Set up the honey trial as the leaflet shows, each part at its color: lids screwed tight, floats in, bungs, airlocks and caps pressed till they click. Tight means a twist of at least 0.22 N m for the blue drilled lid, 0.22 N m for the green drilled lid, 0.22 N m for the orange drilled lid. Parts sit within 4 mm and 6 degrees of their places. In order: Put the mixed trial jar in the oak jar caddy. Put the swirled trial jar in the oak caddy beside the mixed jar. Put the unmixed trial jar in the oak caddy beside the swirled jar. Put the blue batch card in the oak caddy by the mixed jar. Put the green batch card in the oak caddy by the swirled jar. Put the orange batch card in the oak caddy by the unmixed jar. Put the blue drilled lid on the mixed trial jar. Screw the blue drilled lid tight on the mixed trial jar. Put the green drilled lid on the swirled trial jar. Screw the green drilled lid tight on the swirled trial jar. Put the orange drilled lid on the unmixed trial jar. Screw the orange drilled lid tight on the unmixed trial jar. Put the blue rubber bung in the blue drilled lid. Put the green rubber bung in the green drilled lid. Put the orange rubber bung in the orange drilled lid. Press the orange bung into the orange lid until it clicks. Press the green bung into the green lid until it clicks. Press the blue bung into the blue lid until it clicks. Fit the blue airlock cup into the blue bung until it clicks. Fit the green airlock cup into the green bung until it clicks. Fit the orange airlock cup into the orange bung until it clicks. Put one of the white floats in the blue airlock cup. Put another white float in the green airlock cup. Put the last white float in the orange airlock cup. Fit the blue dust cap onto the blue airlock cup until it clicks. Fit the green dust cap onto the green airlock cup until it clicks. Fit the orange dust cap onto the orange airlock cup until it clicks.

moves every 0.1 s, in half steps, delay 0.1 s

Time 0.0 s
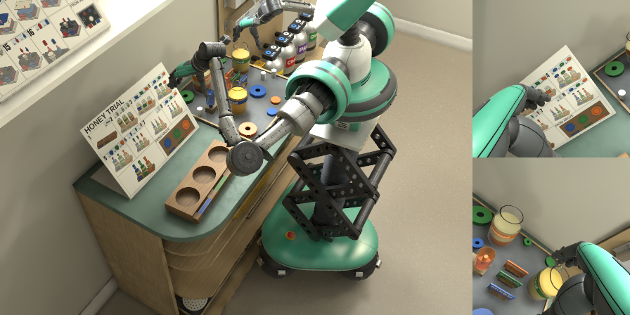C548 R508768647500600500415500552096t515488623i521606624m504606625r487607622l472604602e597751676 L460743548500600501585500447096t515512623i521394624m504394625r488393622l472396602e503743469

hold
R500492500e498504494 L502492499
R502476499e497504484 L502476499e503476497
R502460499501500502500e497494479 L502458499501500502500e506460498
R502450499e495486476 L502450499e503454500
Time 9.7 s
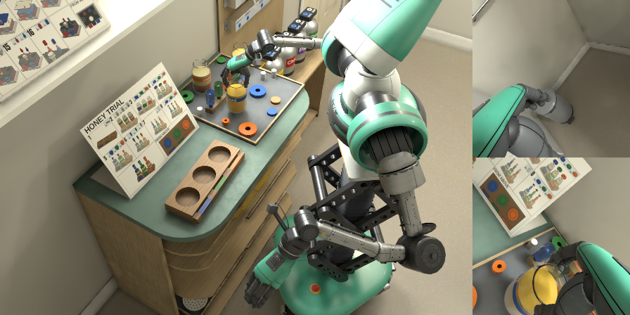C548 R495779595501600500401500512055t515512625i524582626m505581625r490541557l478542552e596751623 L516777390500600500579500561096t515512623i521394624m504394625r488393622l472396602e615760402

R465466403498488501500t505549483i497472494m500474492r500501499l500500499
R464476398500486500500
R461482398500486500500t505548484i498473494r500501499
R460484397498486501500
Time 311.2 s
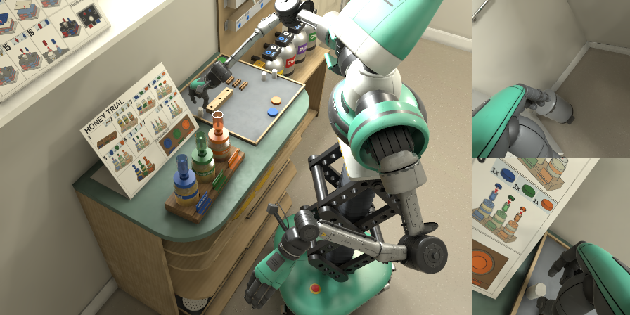C548 R460805594500600500420500559020t515522624i515571625m506544574r490540566l479539560e544715620 L516777390500600500579500561096t515512623i521394624m504394625r488393622l472396602e616759402

R502530499
R500516500
hold
hold
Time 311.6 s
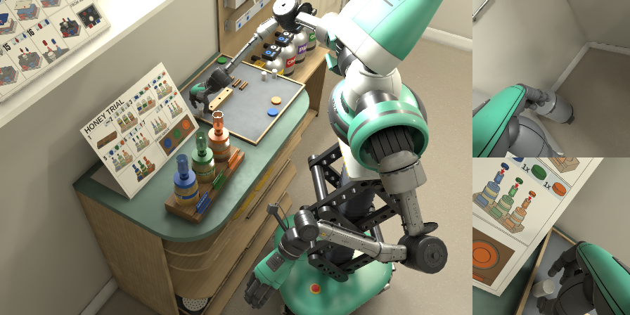C548 R460809594500600500420500559020t515522624i515571625m506544574r490540566l479539560e543717619 L516777390500600500579500561096t515512623i521394624m504394625r488393622l472396602e616759402

R502500499t500504500i500498500
Rt500506500i500496500
Ri500495500
Rt500505500i500495500
Rt500504500i500495500
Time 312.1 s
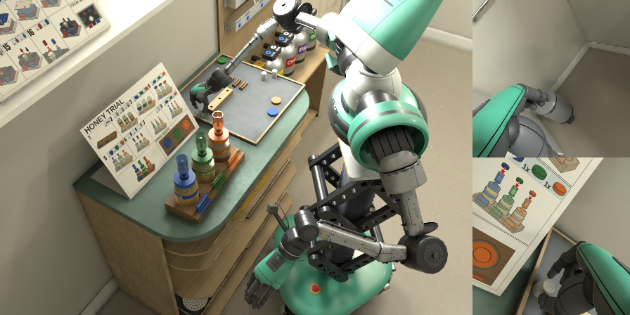C548 R460809594500600500420500559012t515528624i515566625m506544574r490540566l479539560e543717619 L516778390500600500579500561096t515512623i521394624m504394625r488393622l472396602e616759402

Rt500504500i500495500
Rt500504500i500495500
Rt500503499i500497499
Rt501507498i501493498m500500498r500500498l500500498
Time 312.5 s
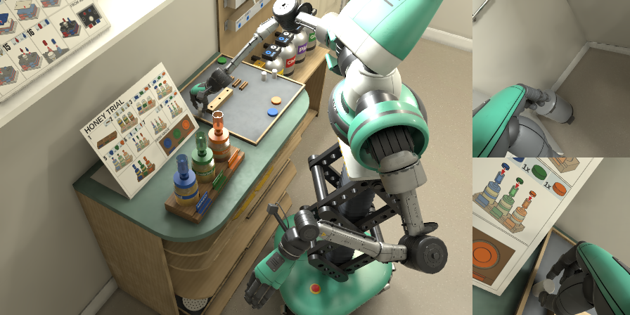C548 R460809594500600500420500559009t515530625i515564626m506544574r490540566l479539560e543717619 L516777390500600500579500561096t515512623i521394624m504394625r488393622l472396602e616759402

Rt501511496i502489496m500500497r500500497
Rm500500497l501500497
Rt501512497i502488497m500500497r500500497
Rm500500497r500500497l501501498
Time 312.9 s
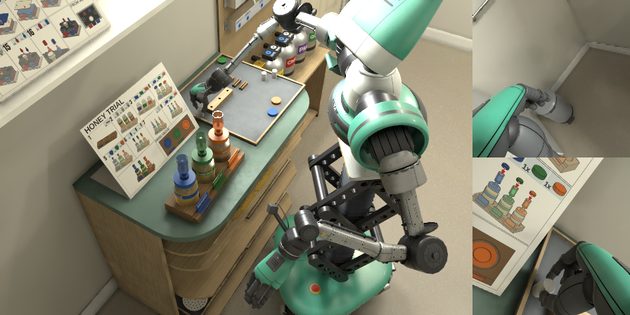C548 R460809594500600500420500559007t515531624i516562625m506544571r490540563l479539557e543717619 L516777390500600500579500561096t515512623i521394624m504394625r488393622l472396602e616759402

Ri501489497m500500497l500500498
Rm500500497r500500497l500500498
R500494500
R500470500m500500497r500501497l500501498e505486506
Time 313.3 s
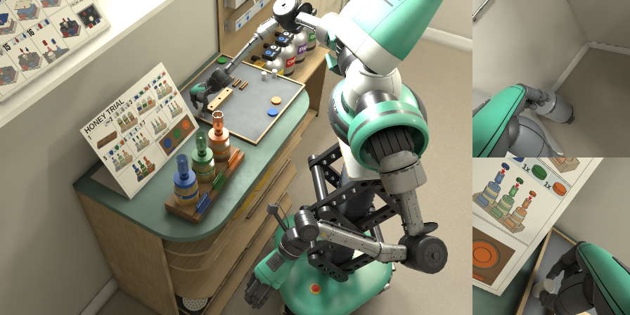C548 R460808594500600500420500559007t515531624i515563626m506544567r490540559l479540554e543717619 L516778390500600500579500561096t515512623i521394624m504394625r488393622l472396602e616759402

R499442496e508474509
R497418484500498500500m500500497l500501498e508470509
R494406468500494500500m500500497r499501498l500501498
R486408448502484499500
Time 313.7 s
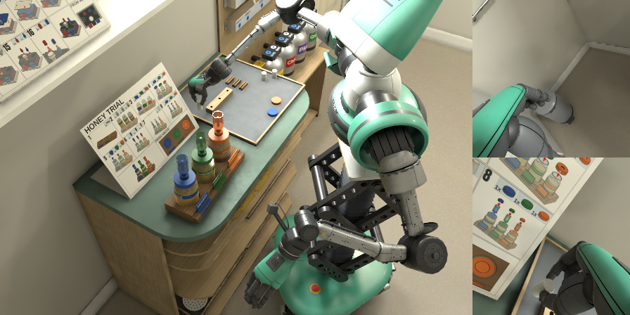C548 R460792590499600500418500558007t515531624i515563626m506544564r490541557l478541552e546711622 L516778390500600500579500561096t515512623i521394624m504394625r488393622l472396602e616759402

R479418433502476499500
R477434419500472500500m500501499r500502499
R475448408500472500500e466476471
R472458402500472500500
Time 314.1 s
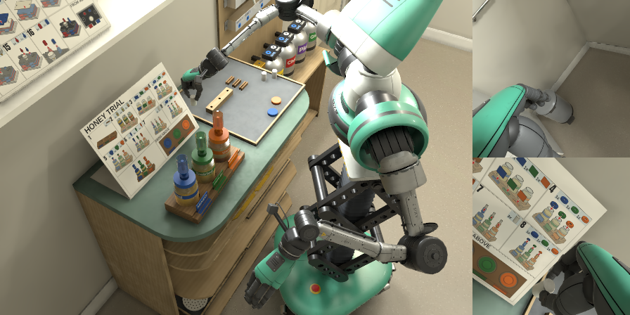C548 R455777574500600500409500541008t515531624i515563626m506545562r490543556l478542551e541706618 L516777390500600500579500561096t515512623i521394624m504394625r488393622l472396602e616759402

R473466399499472498500
R477472398499472498500
R481468397500472500500e461484452
R486466396500474500500e462480448
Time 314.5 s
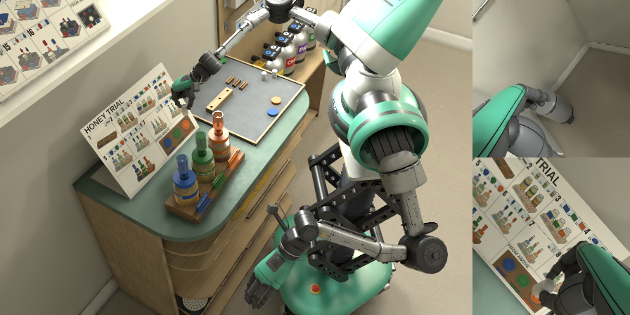C548 R450770551501600500402501521008t515531624i515563626m506545562r490543556l478542551e531703607 L516778390500600500579500561096t515512623i521394624m504394625r488393622l472396602e616759402

R490464397498474501500e466482450
R497464396498472501500
R501464398500472500500
R504458398498472501500
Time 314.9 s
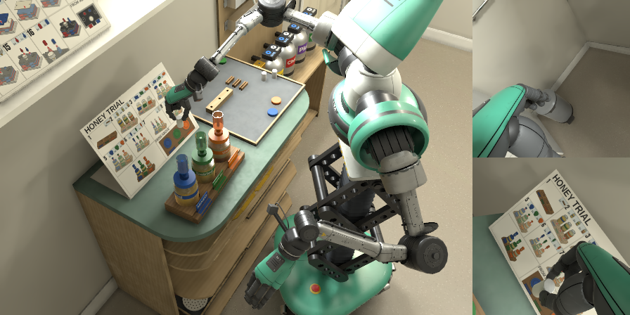C548 R448763529501600500400501500008t515531624i515563626m506545562r490543556l478542551e524700596 L516778390500600500579500561096t515512623i521394624m504394625r488393622l472396602e616759402

R511458400498472501500
R515456402500472500500e481480448
R517456400500472500500e482478444
R518460399498474501500e483486441
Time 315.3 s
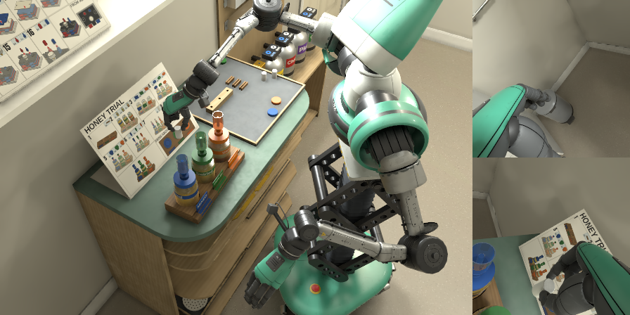C548 R451753507501600500402501479008t515531624i515563626m506545562r490543556l478542551e520696585 L516777390500600500579500561096t515512623i521394624m504394625r488393622l472396602e616759402

R518464402498474501500e484492442
R516474415500476500500e490494443
R512486431500482500500
R508500458
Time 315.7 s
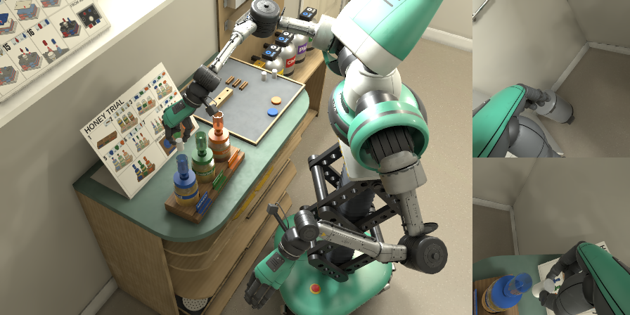C548 R454748488500600501407501463008t515531624i515563626m506545562r490543556l478542551e518695573 L516778390500600500579500561096t515512623i521394624m504394625r488393622l472396602e616759402

R504508480498498501500
hold
R500502500
hold
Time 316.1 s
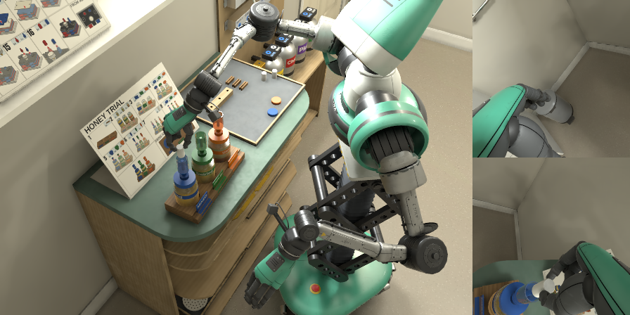C548 R455749485500600500408500462008t515531624i515563626m506545562r490543556l478542551e517696571 L516777390500600500579500561096t515512623i521394624m504394625r488393622l472396602e616759402

hold
R503512500497500503500
R503524500497500505500
R503530500
R503528500
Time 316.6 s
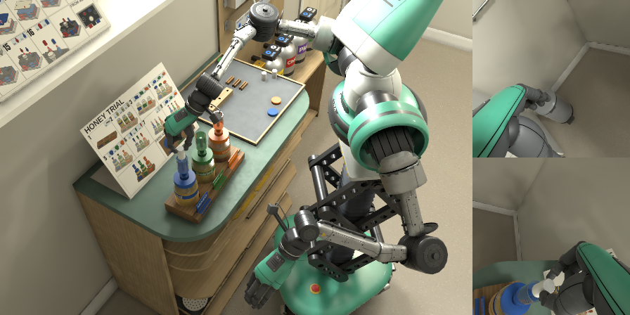C548 R455752485498600499408497462008t515531624i515563626m506545562r490543556l478542551e517698572 L516778390500600500579500561096t515512623i521394624m504394625r488393622l472396602e616759402

R500526500
R500526500
R500516500
hold
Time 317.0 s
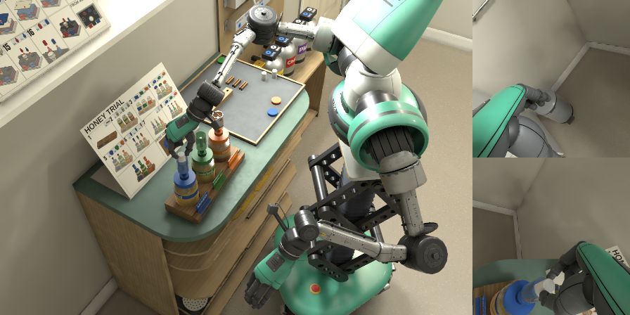C548 R456758485498600499408497462008t515531624i515563626m506545562r490543556l478542551e517700572 L516778390500600500579500561096t515512623i521394624m504394625r488393622l472396602e616759402

hold
hold
Rt500506499i501494499
Rt500499500i500499500
Ri500501500
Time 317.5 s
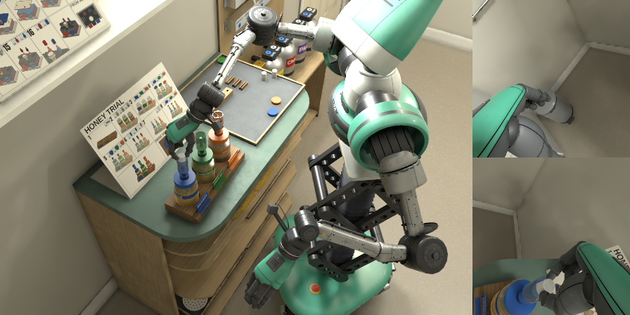C548 R455758485498600499408497462009t515530625i515563626m506545562r490543556l478542551e517700572 L516778390500600500579500561096t515512623i521394624m504394625r488393622l472396602e616759402

Rt500498500i500501500
Rt500499500i500502500
Rt500498500i500503500
Rt501497500i500504500
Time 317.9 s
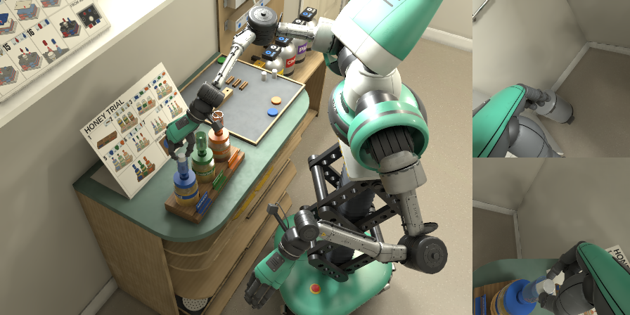C548 R455758485498600499408497462012t515528625i515565626m506545562r490543556l478542551e517700572 L516778390500600500579500561096t515512623i521394624m504394625r488393622l472396602e616759402

Rm500500502r500499502l500499502
Rt500498500m500499506r500498506l501497503
Rm500500507r500499504l501498505
Rm500499504r500497504
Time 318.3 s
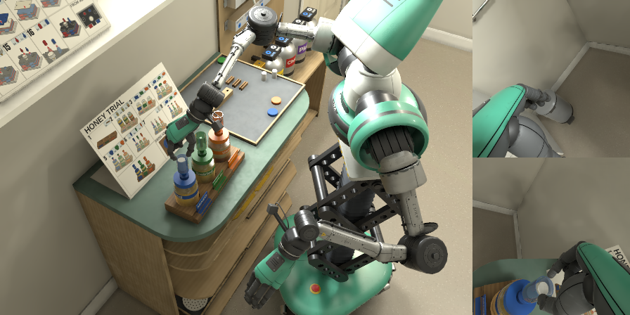C548 R455758485498600499408497462016t515525625i515569626m506544567r490541560l479539554e517700572 L516778390500600500579500561096t515512623i521394624m504394625r488393622l472396602e616759402

Rm500498505r500498504l500500502
Rm500499505l500500502
Rm500499504
Rr500500502l500500502
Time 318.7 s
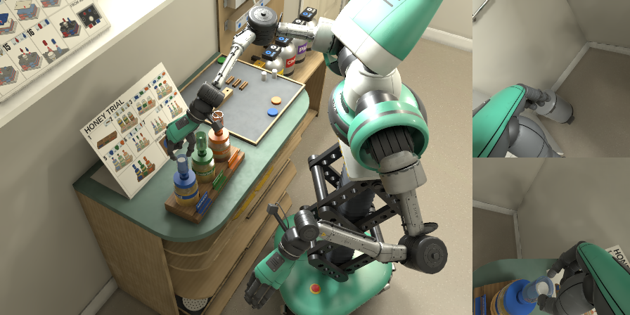C548 R455758485498600499408497462015t515525625i515569626m507542573r490539565l478539558e517700572 L516778390500600500579500561096t515512623i521394624m504394625r488393622l472396602e616759402

Rm500501501
Rr500501501l500500502
R500494500497500503500r500501501
R500484500495500507500
R501480504491500514500e504486520
R502482506486500523500l501500500e509490537
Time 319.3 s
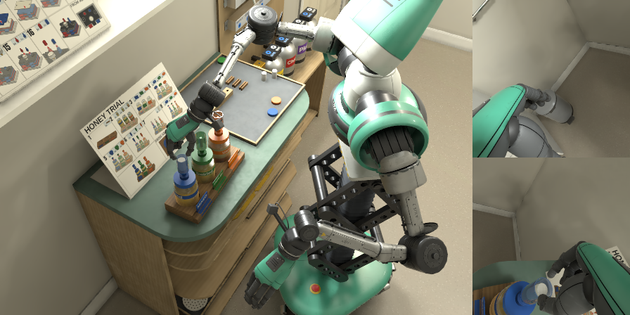C548 R455756485494600496408493462016t515525625i515569626m507544574r490540566l478539559e517699575 L516778390500600500579500561096t515512623i521394624m504394625r488393622l472396602e616759402

R504486507484500527500
R507486508483500529500
R505490506484500524500
R503492503487500519500
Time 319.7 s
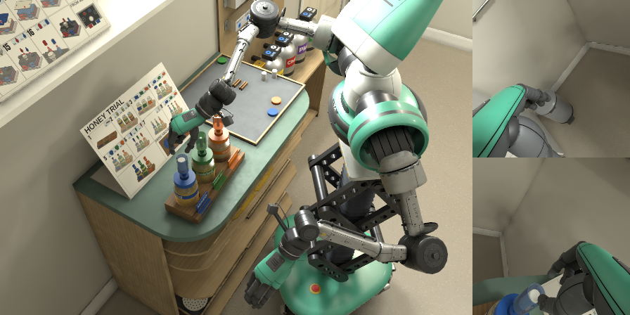C548 R455753486474595484412470464016t515525625i515569626m507544574r490540566l479539559e519701583 L516777390500600500579500561096t515512623i521394624m504394625r488393622l472396602e616759402

R501494502491500511500
R501498502495500504500
hold
hold
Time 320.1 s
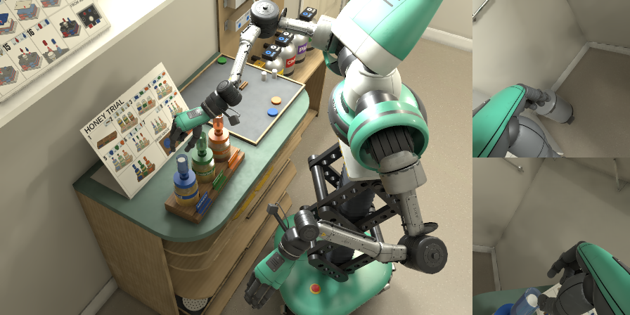C548 R455752486468592479414462466016t515525625i515569626m507544574r490540566l479539559e520702585 L516778390500600500579500561096t515512623i521394624m504394625r488393622l472396602e616759402

hold
Rt515506500i500507500m499500505r500500501
Rt539524492i499535496m498511532r499500517l500498505
Rt550544477i507561483m496554551r496527548l496507528
Rt536557461i510561474m497598530r492578546l487540544
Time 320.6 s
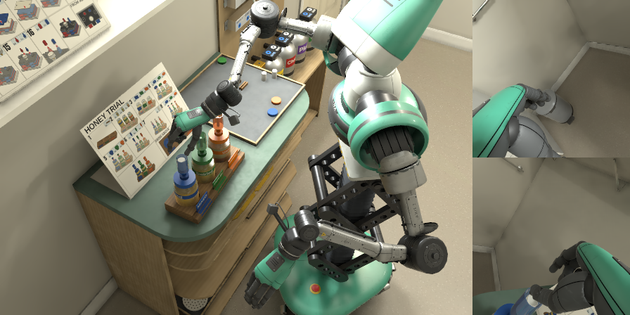C548 R455752486468592479414462466018t553545618i515603623m504555608r489541587l481538568e520702585 L516778390500600500579500561096t515512623i521394624m504394625r488393622l472396602e616759402

Rt503559455i508536479m500597495r493598516l479577524
Ri506514489m502559476r496577485l484575497
Rt490517487i503505495m502511492r500526487l495542486
Rt496500501i499492507m500493506r501504496
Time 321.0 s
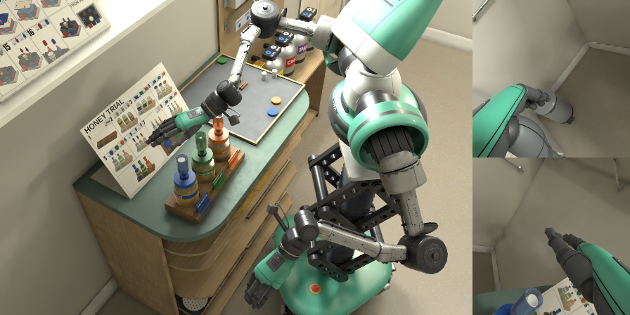C548 R455752486468592479414462466028t559603574i526641601m504650606r483639603l460617590e520702585 L516778390500600500579500561096t515512623i521394624m504394625r488393622l472396602e616759402

Rt498485510i492462524m499452521r501475514l500492506
Rt489472514i491432525m500412499r504433510l506462514
Rt477460509i495426512m502411467r506409477l515429494
Rt468456498i499451501m503444452r506430453l516433466
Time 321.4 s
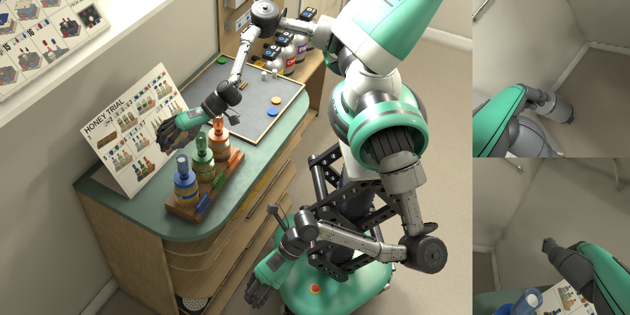C548 R455752486468592479414462466000t547577588i516575629m504561611r487570614l471578603e520702585 L516778390500600500579500561096t515512623i521394624m504394625r488393622l472396602e616759402

Rt476470494r503470454l506461460
Rt485482494i500493498
Ri500496499m500499494r500500492l504500493
R500502500t498498498i500496499m500500496l501500495
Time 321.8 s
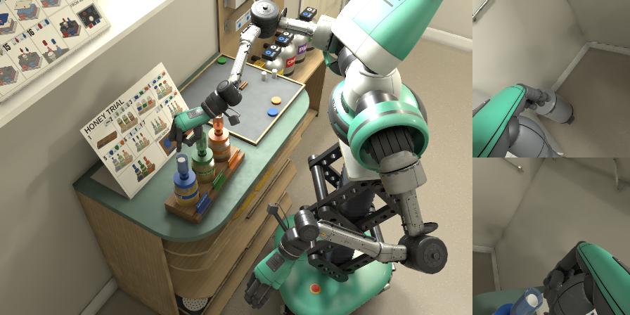C548 R455752486468592479414462466000t522545582i517550625m506543577r490540568l477538564e520702585 L516778390500600500579500561096t515512623i521394624m504394625r488393622l472396602e616759402

R501516502t499499498i500498499
R504530505r500500499
R504534505
R503532503i500499500e499512498
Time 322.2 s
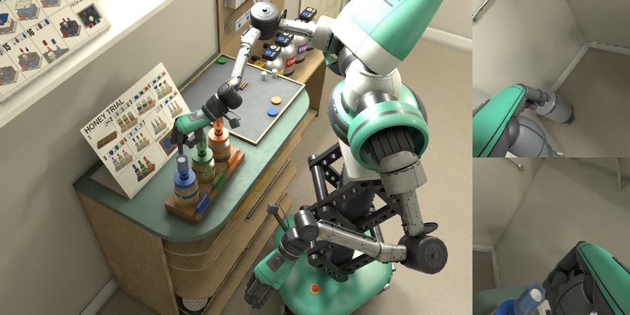C548 R456757487468592479414462466000t522544581i517548624m506543575r490540566l477538560e519706586 L516778390500600500579500561096t515512623i521394624m504394625r488393622l472396602e616759402

R501524502i500498500
R501514502i500499500
R501512502
R500510500i500501500
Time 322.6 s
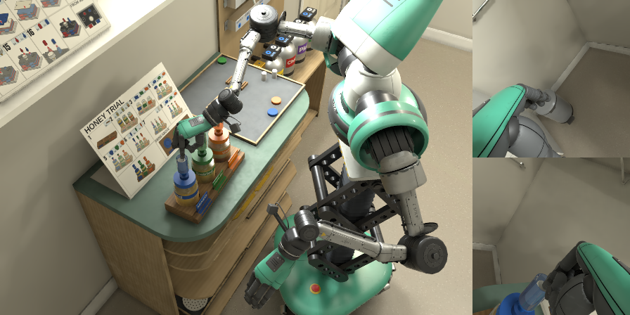C548 R456761487468592479414462466000t522544580i517547624m506543575r490540566l477538560e519707586 L516778390500600500579500561096t515512623i521394624m504394625r488393622l472396602e616759402

R500506500
hold
hold
hold
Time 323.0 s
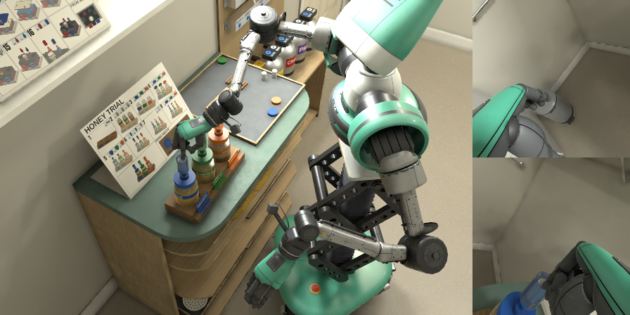C548 R456762487468592479414462466000t521544580i518546624m506543575r490540566l477538560e519708585 L516777390500600500579500561096t515512623i521394624m504394625r488393622l472396602e616759402

R502502499
R506502498
R507502496
R506502498
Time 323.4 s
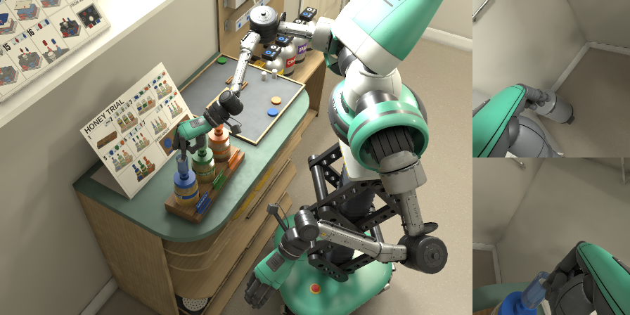C548 R457762487467592479414462466000t521544580i518546624m506543575r490540566l477538560e519708585 L516777390500600500579500561096t515512623i521394624m504394625r488393622l472396602e616759402

hold
R503502497
R502498499i499502501
R502492499
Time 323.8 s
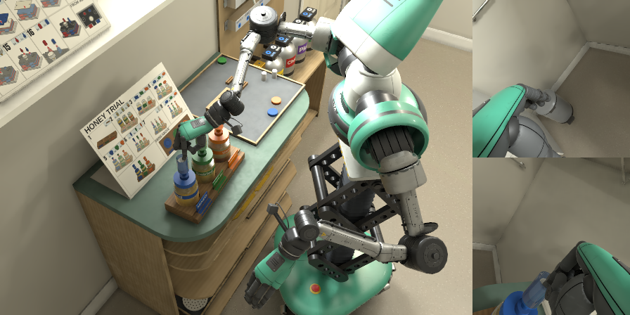C548 R457762486468592479414462466000t521544580i518546624m506543575r490540566l477538560e519708585 L516777390500600500579500561096t515512623i521394624m504394625r488393622l472396602e616759402

R502478499i499504501
R500466500i500502501
R500462500e503476503
R501468502i500501500e503478503
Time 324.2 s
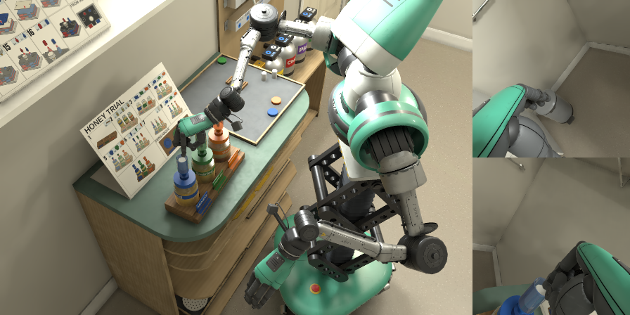C548 R457756486468592479414462466000t521544580i517548625m506543575r490540566l477538560e520704586 L516777390500600500579500561096t515512623i521394624m504394625r488393622l472396602e616759402

R500478500e503482503
R500488500e501492502
R500492500
hold
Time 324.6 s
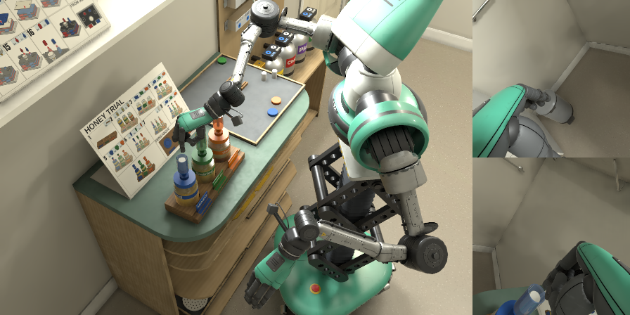C548 R457752486468592479414462466000t521544580i517548624m506543575r490540566l477538560e520702586 L516777390500600500579500561096t515512623i521394624m504394625r488393622l472396602e616759402

hold
Ri500498500
Rt499500508i499507502
Rt497492529i497526505
Rt495468542i497546502l501500500
Rt495449534i499549498
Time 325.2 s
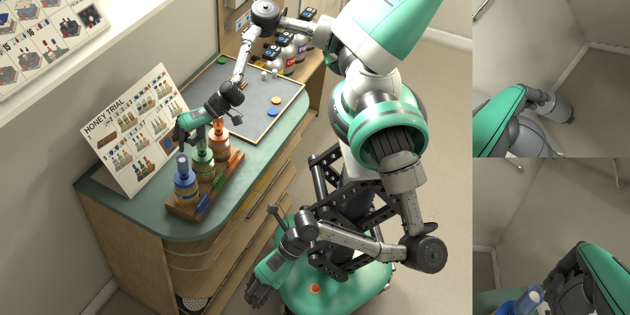C548 R457752486468592479414462466000t520542599i515564628m506543575r490540566l477538560e520702586 L516778390500600500579500561096t515512623i521394624m504394625r488393622l472396602e616759402

Rt497454515i501533495
Rt499471500i501516496
Rl501501500
hold
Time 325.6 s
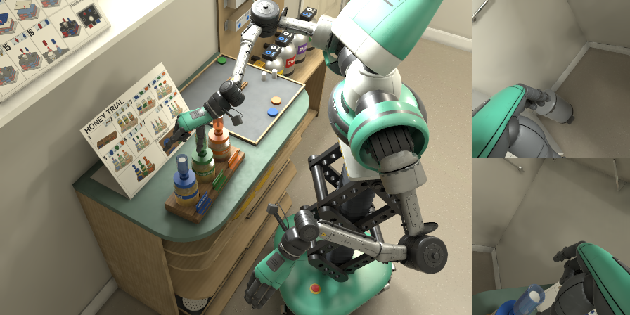C548 R457752486468592479414462466069t516491624i515605624m506543575r490540566l478538560e520702586 L516778390500600500579500561096t515512623i521394624m504394625r488393622l472396602e616759402

hold
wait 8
R506486519500502500500t500506501i500492502
R511476543502504499500t500512501i500486502
R521478575503510497500t500515501i500483501
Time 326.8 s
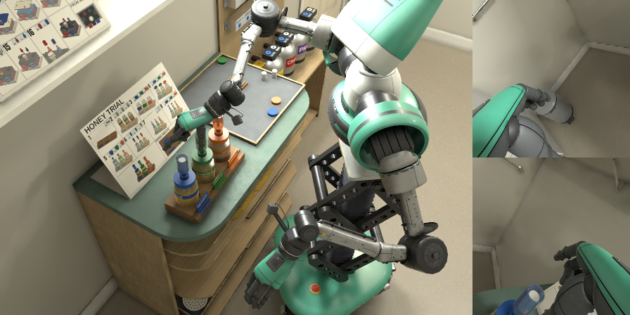C548 R458750489467592479413462467066t516491624i515601625m506543575r490540566l479539560e521701590 L515778390500600500579500561096t515512623i521394624m504394625r488393622l472396602e616759402

R527488601503516495500t499513500i499488500e539484575
R531494617502520493500t499512500i499489500e549488580
R533500623503522492500t500514500i500488500e556496582
R533504623503522492500t500513500i500488500e563502581
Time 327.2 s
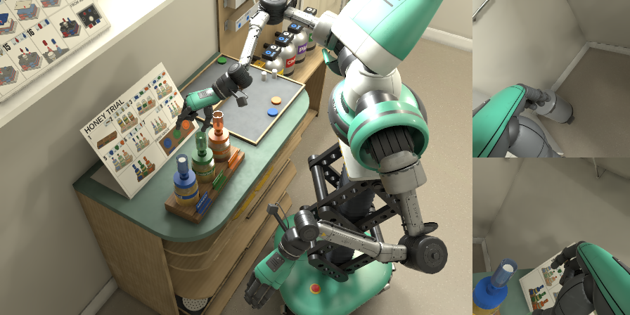C548 R464748512468594485409466477040t515508624i514584626m506543575r490540566l479539560e532699607 L516777390500600500579500561096t515512623i521394624m504394625r488393622l472396602e616759402

R533508623503522492500t500511500i500490500e569508578
R534510624505524490500t500507500i500495500e575512573
R537514624504524489500t500501500i500497500e582516566
R539516623502522490500t500502500e589520563
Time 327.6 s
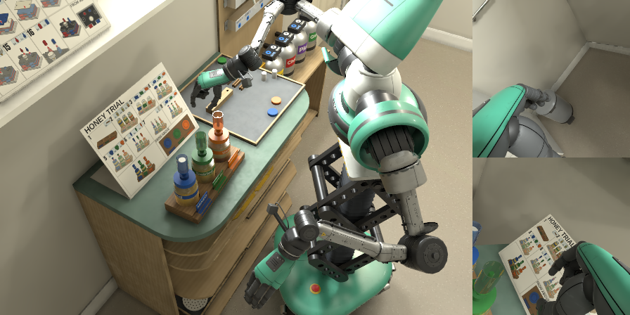C548 R471750538472596492404472493022t515521624i515573626m506543575r490540566l479539560e548702623 L516778390500600500579500561096t515512623i521394624m504394625r488393622l472396602e616759402

R540518622502522490500t500506499i501491499m500500499r500500499l500500499e596524555
R542522620502522490500t500501500i500499500m499500500r500501500l500499500e600528545
R543524619502522490500r501500500
R547528618502522490500t500498500r500500501
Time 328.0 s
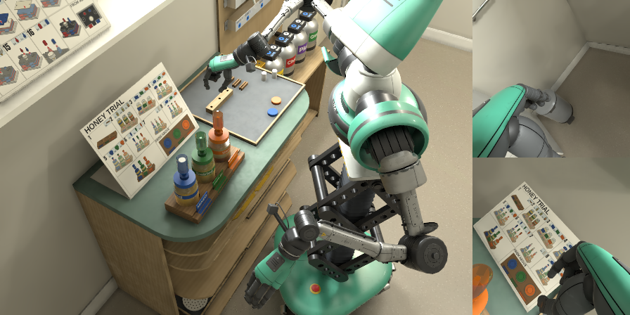C548 R480754565477597497403478508017t515524624i515568625m506543574r490540566l478539559e571708633 L516777390500600500579500561096t515512623i521394624m504394625r488393622l472396602e616759402

R550532615501522492500
R552532614501522492500l500501500e609530506
R552534611501522492500m501500500e606532497
R554538607501522492500e600526490
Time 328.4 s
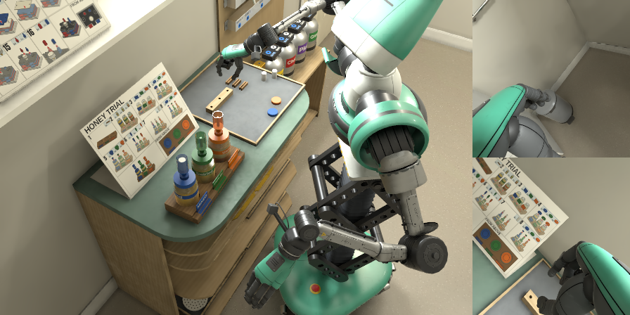C548 R491761590483599500404483524020t515522624i515571625m506543574r490540566l478539560e595715635 L516778390500600500579500561096t515512623i521394624m504394625r488393622l472396602e616759402

R557540607501522492500e593518482
R558544606499522490500e588512479
R560546605499522490500e577510475
R558548603498522491500e565506475
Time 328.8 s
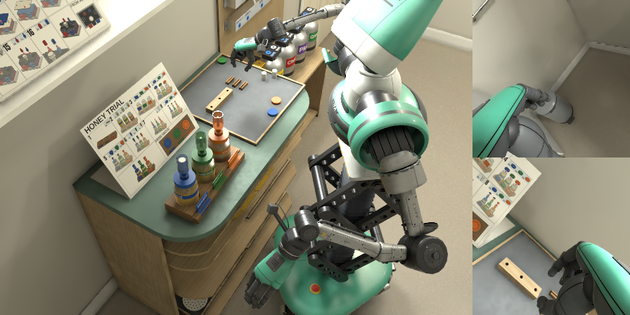C548 R504770613490599502409490540020t515522624i515571625m507543574r490540567l478539560e614718631 L516777390500600500579500561096t515512623i521394624m504394625r488393622l472396602e616759402

R560552602499522493500e557502474
R559556600499522493500e544500477
R556560597498522491500e531500484
R552568590496522493500
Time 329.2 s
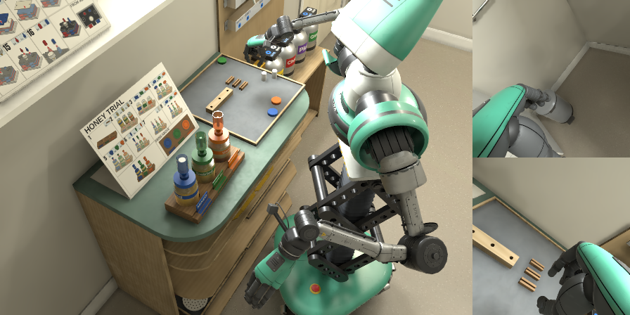C548 R517782636496600501416496554020t515522624i515571625m507543574r490540567l478539560e624718626 L516777390500600500579500561096t515512623i521394624m504394625r488393622l472396602e616759402

R546574580498520494500
R533570556499514496500
R519558534
R509540516e493514501
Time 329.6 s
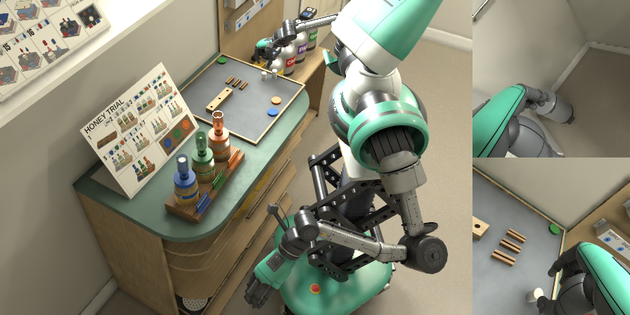C548 R526797650500600499423500564020t515522624i515571625m507543574r490540567l478539560e624719626 L516777390500600500579500561096t515512623i521394624m504394625r488393622l472396602e616759402

R504522505
R502510499
hold
hold
